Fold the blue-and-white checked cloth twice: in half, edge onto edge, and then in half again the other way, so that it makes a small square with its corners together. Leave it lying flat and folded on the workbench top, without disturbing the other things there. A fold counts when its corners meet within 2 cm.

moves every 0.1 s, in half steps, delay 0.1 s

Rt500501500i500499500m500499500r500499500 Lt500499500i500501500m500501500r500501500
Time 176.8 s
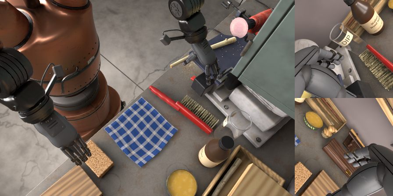C562 R460632286500600500573500432081t513490603i518589604m503590605r489590602e393538338 L544643348500600501426499568080t513510603i518411604m503411605r489410602e483549407

R514500501t500512501i500488501m500488500r500488500 L494500490t500489501i500512501m500512500r500512500
R539502503500498500500t500511501i500486501 L486500471500502500500i500514501
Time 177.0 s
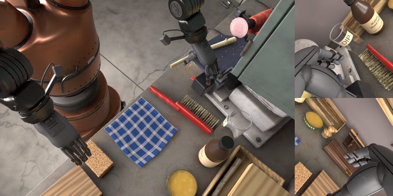C562 R461632287500600500573500432081t513493604i518585605m503587605r489587602e394538338 L543643347500600501426499568080t513507604i518415605m503413605r489413602e483549407

R566508506500496500500t500514501i500487501m500488500r500489500 L478504450500506500500t500486501i500513501m500512500r500512500
R586514505500496500500t500512500i500489500m500488500r500489500 L471512438500508500500t500488500i500511500m500512500r500512500
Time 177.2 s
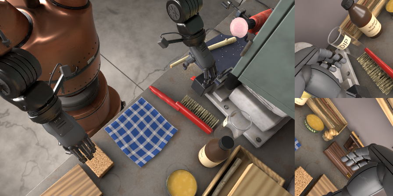C562 R468633287500600501574500433063t513501605i518575606m503578605r489578602e399540337 L541643342500600501428499569063t513499605i518425606m503422605r489422602e481550403

R594524506500496500500t500512500i500489500m500488500r500488500 L468520433500508500500t500488500i500511500m500512500r500512500
R589534506500494500500t500511500i500490500m500488500r500488500 L469526435500508500500t500489500i500510500m500512500r500512500
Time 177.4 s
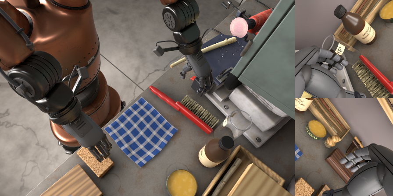C562 R476635287500600501575501434052t513507605i518570606m503572605r490573602e403541337 L538644336500600501429499571052t513493605i518430606m503428605r489428602e481551401

R583546507499494498500t500505500i500499500m500499500r500494500 L471534438500508500500t500495500i500502500m500501500r500506500
R575558505499494498500t501518497i500491499m500495499r500495500 L471542443500510500500t501481497i500509499m500505499r500505500
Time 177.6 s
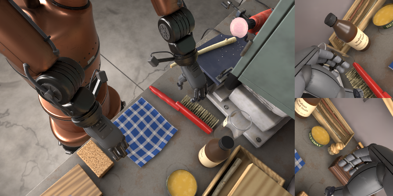C562 R488641288500600501577501436038t513514605i518564606m503565605r490565602e415548335 L534649327500600501432499573038t513486605i518436606m503435605r490435602e479556393

R568568505499494498500t500503500i500497500m500496500 L476550451497510499500t500497500i500503500m500504500
R556578505500494500500t501507499i500492499m500495500 L481558460497510499500t500495499i500506499m500504499
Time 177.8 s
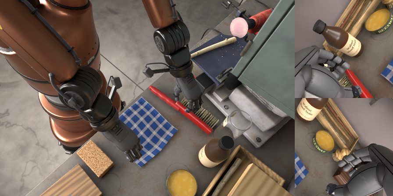C562 R494646289500600501578500438030t513521604i518562605m503565605r490564602e419551334 L532653323500600501435499576030t513479604i518439605m503435605r490437602e479558391

R543584503500494500500t500495501i500501500 L485564470500510500500t499505501i500499500m500502500
R531590501499494498500 L489568476500510500500
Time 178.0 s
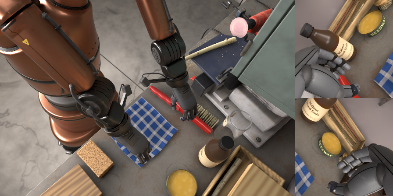C562 R499655289499600501580501440026t513521604i518559605m503562605r490563602e426558333 L530660319500600500437500578027t513479604i518441605m503438605r490438602e480563387

R519582501499494498500 L492560486500510500500
R508566502 L497548495500508500500
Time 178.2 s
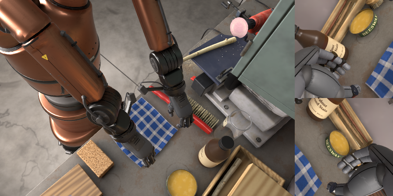C562 R503667289500600501581500442030t513518605i518561605m503561605r490562602e434568331 L529669316500600501441499581030t512482605i518439605m503439605r490438602e483570384

R503540501498498501500 L498528497t500501500
L498512501
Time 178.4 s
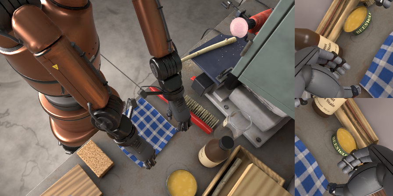C562 R503672289499600500582501442031t513518605i518561605m503561605r490562602e437572332 L529673316500600501443499582031t512482605i518439605m503439605r490438602e485573383

R498500501
R498498501
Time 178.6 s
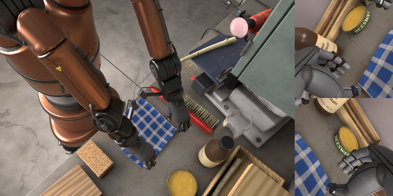C562 R503673289499600500582500443031t513518605i518561605m503561605r490562602e437572332 L529673316500600501443499582031t512483605i518439605m503439605r490438602e485573383

hold
R505508497 L503508494
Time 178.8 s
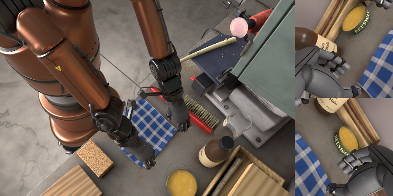C562 R503673289499600500582500443031t513518605i518561605m503561605r490562602e437572332 L529673316500600501443500582031t512483605i518439605m503439605r490438602e485573383

R510522490 L507522484
R511534487 L508536482
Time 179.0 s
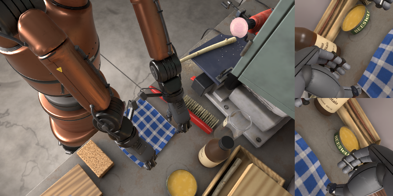C562 R504675288499600500582500443031t513518605i518561605m503561605r490562602e438574331 L530675314500600501443499582031t512483605i518439605m503439605r490438602e485576382

R508544491 L505544485
R504544495 L503542494
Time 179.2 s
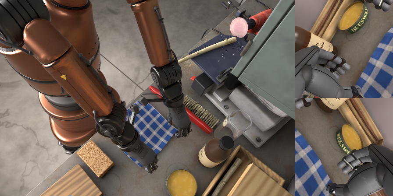C562 R505680287499600500582501443031t513518605i518561605m503561605r490562602e439579330 L530680312500600501443499582031t512483605i518439605m503439605r490438602e486581380

R502536499 L502536499
R500526500 L500528500
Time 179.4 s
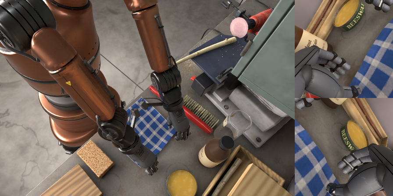C562 R506683287499600500582501443031t513518605i518561605m503561605r490562602e440581329 L530683312500600501443499582031t512483605i518439605m503439605r490438602e486583379

R500520500 L500520500
R498518501 L500516500500500500500
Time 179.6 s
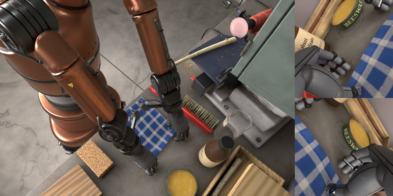C562 R506685287500600500582500443031t512517604i518561605m503561605r490562602e441583329 L530685312500600500443500582032t512483604i518439605m503439605r490438602e487585378

L501516502
Lt502499500
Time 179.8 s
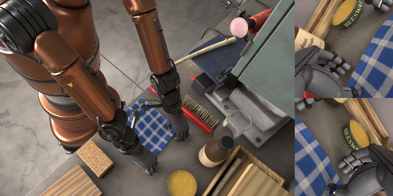C562 R506685287500600500582500443031t512518604i518561605m503561605r490562602e441583329 L530685312500600500443500582032t511484604i518439605m503439605r490438602e487586378

hold
Ri500499500m500499500r500498500 Li500501500r500502500
R499512498t501504500i500495500m500495500r500494500 L500512500t501496500i500505500m500504500r500505500
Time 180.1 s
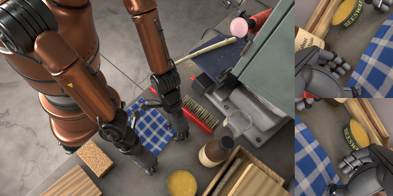C562 R506685287500600500582500443031t512518604i518561605m503561605r490562602e441583329 L530685312500600500443500582032t512483604i518439605m503439605r490438602e487585378

R499506498 L500506500r500505500
R499504498i500495500m500495500r500494500 L500504500i500505500m500504500r500505500
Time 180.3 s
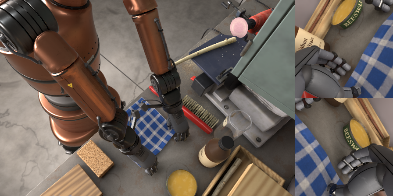C562 R506685287499600500582501443027t512518604i518558605m503558605r490558602e441583329 L530685312500600501443499582028t512483604i518443605m503441605r490442602e487585378

Rt500504500i500495500m500495500r500494500 Lt501496500i500505500m500504500r500505500
R500504500t500504500i500495500m500495500r500494500 Lt501496500i500505500m500504500r500505500
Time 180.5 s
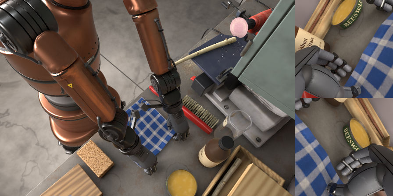C562 R506685287499600500582501443025t512519604i518556605m503556605r490556602e441583329 L530685312500600501443499582026t512482604i518444605m503443605r490444602e487585378

Rt500499500i500495500m500495500r500494500 Lt501500500i500505500m500504500r500505500
Rt500499500i500495500m500495500r500494500 Li500505500m500504500r500505500
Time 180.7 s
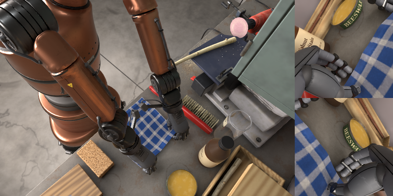C562 R506685287499600500582501443020t512519604i518552605m503552605r490551602e441583329 L530685312500600500443500582022t512482604i518448605m504446605r490448602e487585378

Ri500495500m500495500r500494500 Li500505500m500504500r500505500
Ri500495500m500495500r500494500 Li500505500m500504500r500506500
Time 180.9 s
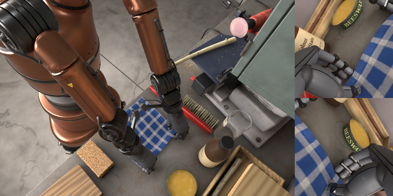C562 R506685287499600500582500443018t512519604i518549606m503549605r489547603e441583329 L531685312500600500443500582020t512482604i518451606m504448605r490451602e487585378

Ri500494500m500495500r500494500 L499504503i500506500m500505500r500506500
Ri500494500m500495500r500494499 Li500506499m500505500r500506500
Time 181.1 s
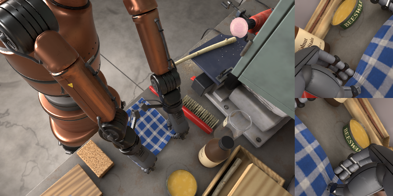C562 R506685287499600500582500443015t512519604i518546606m503546606r489544603e441583329 L530685312500600500443500582017t512482604i518454606m504451605r489454603e487585378

Ri500494499m500494500r500494499 Li500506499m500505500r500506500
Ri500494498m500494499 Li500505498m500505500r500506500
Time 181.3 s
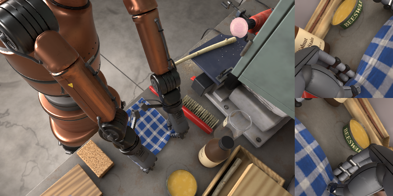C562 R506685287499600500582500443012t512519604i518543606m503543606r489540602e441583329 L530685312500600500443500582013t512482604i518458605m504454605r489458603e487585378

Rt501504500i500498499m500499499r500498500 Li500504499m500505500
R498498501498500497500t501509499i500497499m500499499 L498496501497500499500m500505500
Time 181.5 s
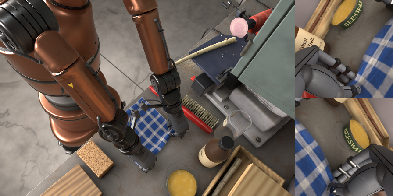C562 R506685287499600500582500443009t512519604i518540605m503540605r489538602e441583329 L530685312500600500443500582011t512482604i518460604m504456605r489460603e487585378

R497486502496500493500t501513498i499496499m500499499 L498486504494500497500m500505500
R494470506494500490500t501513497i499494498m500497499 L494470506489500493500t500494500i500499500m500501499
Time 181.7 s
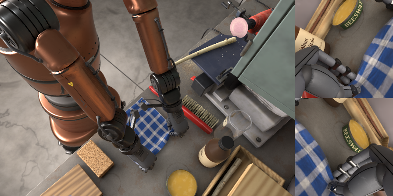C562 R505684287502600499582498443002t513525604i518539604m503540605r489538602e442581331 L530684312501600498443502582009t513482604i518461604m503460605r489462603e487583379

R490456510491498484500t501511497i499494497m500497499 L490456510485500490500t501488499i499502499m500502499
R490462510490500487500m500497499e515470549 L490462510488500491500t501485497i499505498m500502498
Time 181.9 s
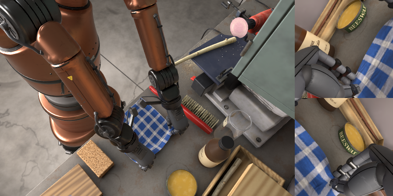C562 R505680287505600496582493443001t513526604i517539604m503539604r489538602e442579333 L530681313504600494443507582006t513479604i518461604m504461605r489462603e486581379

R496480505i499493497e511486531 L496482505t501488497
R500496500499500498500e505498509 Lt499497501i501499500m500501501
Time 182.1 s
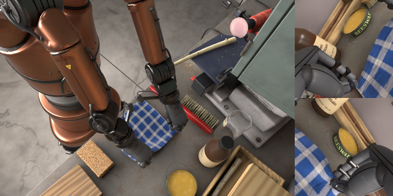C562 R504676289510599493581488443000t513527603i517540605m503538604r489538602e444575339 L529677314507599490443512581000t513471603i517462604m503462604r489462603e484576380

hold
Rt501510498m501497500 L498500501t500497501
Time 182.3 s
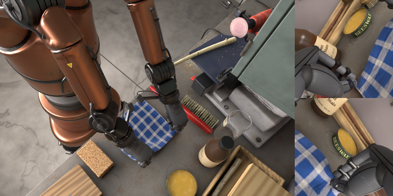C562 R504677288510599493581488443000t513526604i517539604m503538604r489538602e444575339 L529677313507599490443512581000t512471604i518461604m503462605r489462603e484576380

Lt500495500i500497501m500496500r500496500
Rt501511497i500492497m501497499 Lt500494500
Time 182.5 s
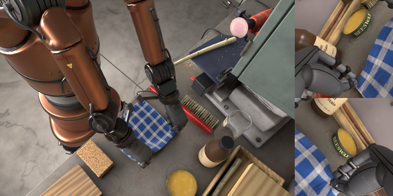C562 R504676288510599493581488443000t513526604i517539605m504538605r489538602e444575339 L529677314507599490443512581000t513469605i518460604m503461605r489461603e484576380

Rm500496498 Lt500494500
Lt500498499m500499500
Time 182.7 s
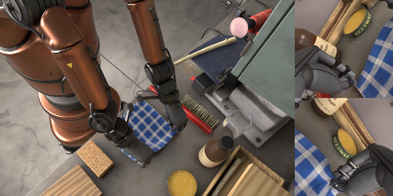C562 R504677288510599493581488443000t513526604i517539604m504538605r489538602e444575339 L529677314507599490443512581000t512467605i518458605m503459605r489459602e484576380

L499500498501500502500t500501499i500499500m500498500r500497500
Rt501512497 L500504496504500502500t500508500i500491501m500491501r500490500
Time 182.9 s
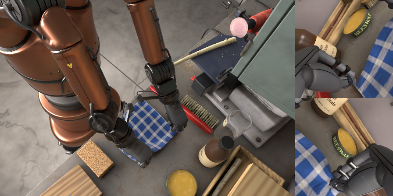C562 R504677288510599493581488443000t513526604i518539604m503537605r489538602e444575339 L529677314507599491443511581000t512466605i518457605m503458605r489458603e484576380

L501506495504500502500t500514500i500484501m500483500r500485500
L501506495505500504500t500515500i500482500m500486500r500484500
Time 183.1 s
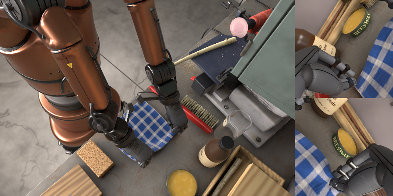C562 R504676288510599493581488443000t513526604i518539604m503537605r489538602e444575339 L529678313506600492443510581004t512470605i518453606m503453605r489453602e484577380

L501506495506500503500i499489499m500488500
L500506493505500501500m500494500r500494500
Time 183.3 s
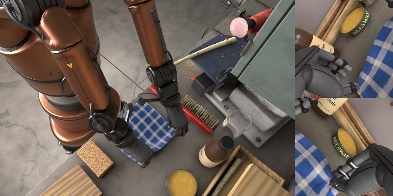C562 R504677288510599493581488443000t513527604i518539604m503537605r489538602e444575339 L529679312504600494443507582025t512480605i518442606m503443605r489442603e484578380

L500504493504500502500
L500504493505500504500i500499500
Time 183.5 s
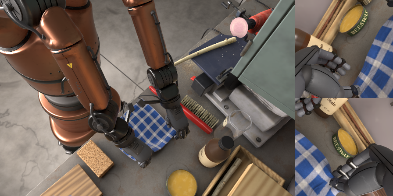C562 R504677288510599493581488443000t513527604i518539604m503537605r489538602e444575339 L529679312503600496443505582031t512483604i517439605m503439605r489439603e484579379

L501506495505500504500
L501506495505500504500
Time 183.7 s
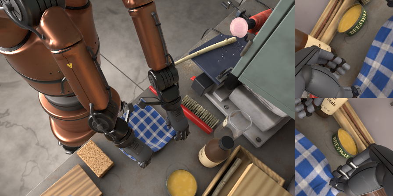C562 R504677288510599493581488443000t513527604i518539604m503537605r489538602e444575339 L529680311502600498443503582032t512483604i517439605m503439605r489439603e485580379

L500512496504500502500
L499520498
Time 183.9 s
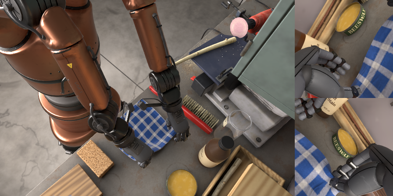C562 R504677288510599493581488443000t513527604i518539604m503537605r489538602e444575339 L529681310500600500443500582032t512483604i517439605m503439605r489439603e485582378

L500524500
L500522500
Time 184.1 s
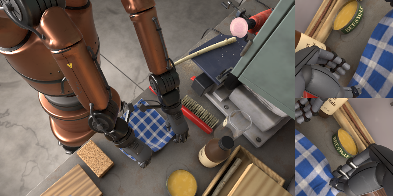C562 R504677288510599493581488443000t513527604i518539604m503537605r489538602e444575339 L529683310500600500443500582032t512483604i517439605m503439605r489439603e485583378

L500516500
hold
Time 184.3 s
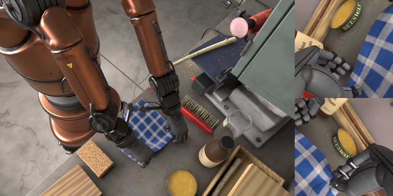C562 R504676288510599493581488443000t513527604i518539604m503537605r489538602e444575339 L529685310500600500443500582033t512484604i517439605m503439605r489439603e486586377

Lt501499500
hold
Li500501500m500501500r500502500
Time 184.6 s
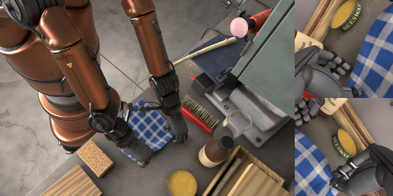C562 R504676288510599493581488443000t513527604i518539604m503537605r489538602e444575339 L529685310500600500443500582033t512484604i517439605m503439605r489439603e486586377

L499506503t501495500i500505500m500505500r500506500
hold
L500504500i500505500m500505500r500506500
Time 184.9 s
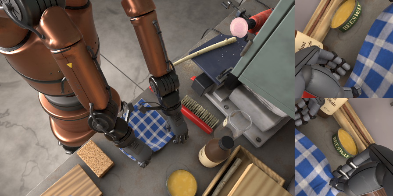C562 R504676288510599493581488443000t513527604i518539604m503537605r489538602e444575339 L529685310500600500443500582031t512483604i517440605m503440605r489441603e486586377

L500504500t500496500i500505500m500505500r500506500
Lt500496500i500505500m500505500r500506500
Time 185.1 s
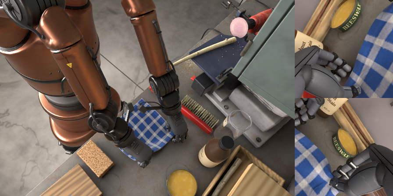C562 R504676288510599493581488443000t513527604i518539604m503537605r489538602e444575339 L529685310500600500443500582025t512482604i517444605m503444605r489445603e486586377

Lt500501500i500505500m500505500r500506500
Lt500501500i500505500m500505500r500506499
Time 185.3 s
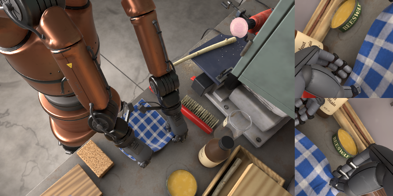C562 R504676288510599493581488443000t513527604i518539604m503537605r489538602e444575339 L529685310500600500443500582021t512481604i517447605m503447605r489449603e486585377

Li500505500m500505500r500506499
Li500505500m500505500r500506500
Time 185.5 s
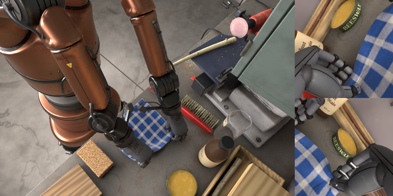C562 R504676288510599493581488443000t513527604i518539604m503537605r489538602e444575339 L529685310500600500443500582020t512482604i517449605m503449605r489452602e486585377

Li500506500m500505500r500505500
Li500506500m500506500r500505500
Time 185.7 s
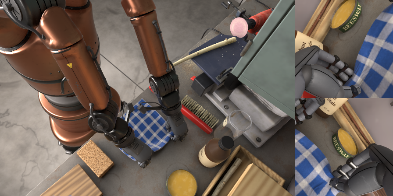C562 R504676288510599493581488443000t513527604i518539604m503537605r489538602e444575339 L529685310500600500443500582016t512482604i517453606m503453606r489456602e486586377

Li500506499m500506500r500505500
Li500506498m500506499
